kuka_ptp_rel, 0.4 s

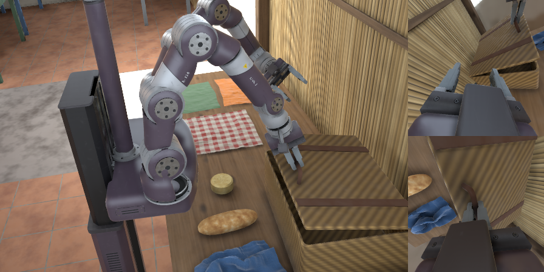R joints -11 7 16 123 -19 14 -61, 430 -132 270, 37 -1 -93, 93 0 37, 12. L joints 27 35 12 100 -100 -79 -11, 515 180 338, 41 -88 -25, -72 -14 -68, 70. Torso joints 768. Base. Camera 119 -1077 1011, 5 84 -54, 99 -11 -8

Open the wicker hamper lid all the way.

R: PTP_REL {A1 0.69, A2 0.49, A3 -4.97, A4 -3.17, A5 7.62, A6 6.93, A7 -8.62}
R: GRIP(0.4)
L: PTP_REL {A1 -0.08, A2 0.20, A3 -0.06, A4 -0.23, A5 0.02, A6 0.04, A7 0.15}
